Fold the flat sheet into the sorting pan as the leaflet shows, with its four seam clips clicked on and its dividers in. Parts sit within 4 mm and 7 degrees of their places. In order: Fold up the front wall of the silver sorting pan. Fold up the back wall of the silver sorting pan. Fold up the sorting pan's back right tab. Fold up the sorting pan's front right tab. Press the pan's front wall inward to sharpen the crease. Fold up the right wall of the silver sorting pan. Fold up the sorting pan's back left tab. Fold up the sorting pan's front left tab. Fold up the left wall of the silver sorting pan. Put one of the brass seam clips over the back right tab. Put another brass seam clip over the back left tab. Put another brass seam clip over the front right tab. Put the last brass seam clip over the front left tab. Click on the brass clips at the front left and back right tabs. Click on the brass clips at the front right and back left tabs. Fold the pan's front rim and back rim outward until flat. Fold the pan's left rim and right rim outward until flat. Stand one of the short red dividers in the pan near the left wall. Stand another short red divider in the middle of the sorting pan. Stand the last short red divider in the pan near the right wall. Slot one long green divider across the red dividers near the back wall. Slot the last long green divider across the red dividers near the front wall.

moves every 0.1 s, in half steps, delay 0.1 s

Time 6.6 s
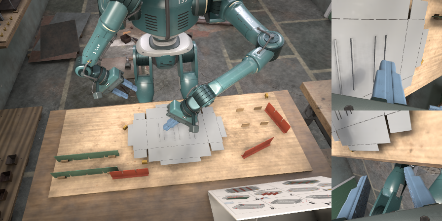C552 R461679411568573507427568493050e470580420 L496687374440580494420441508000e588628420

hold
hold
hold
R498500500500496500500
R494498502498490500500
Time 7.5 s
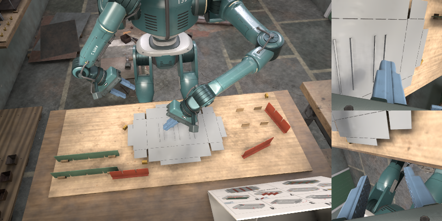C552 R458678412566573516430568477050e468580419 L496687374440580494420441507000e588628420

R451484518492446500500e500512492
R441478521494438498500e496512492
R431472523496432496500e494512490
R419464524500428494500e494512490
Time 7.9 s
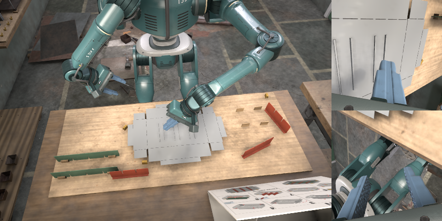C552 R446674417555574538448567446050e468583417 L496687374440580494420441507000e588628420

R407454524506426494500e493514488
R397442521512426493500e493514488
R391426519520428491500e493516488
R389412515526432491500e492516490
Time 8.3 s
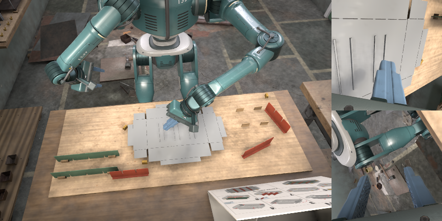C552 R425662422530568567488572432050e466586415 L496687373440580494420441507000e588628420

R393398509534438492500e492516490
R402384503540444492500e494516490
R412374498544452492500e494516490
R426368491548460494500e494516490
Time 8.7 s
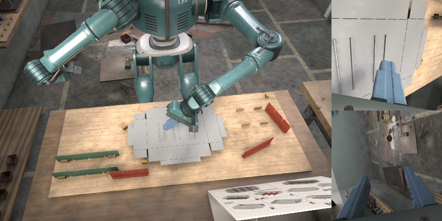C552 R404642423501550587518585451050e464588413 L496687374440580494420441507000e588628420

R445366483550470496500e494516490
R461368478548478498500e494514492
R477376477546486500500e496516492
R491386476542492502500e496516492 L500500500
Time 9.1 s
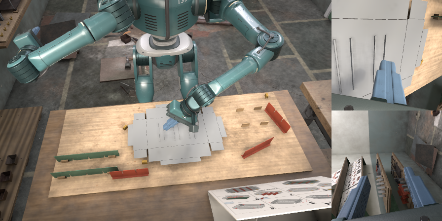C552 R390609419479513597530595494050e462592411 L496687373440580494420441507000e588628420

R501400474538498504500
R509416474532502505500
R513432479526502505500
R513450485520502503500
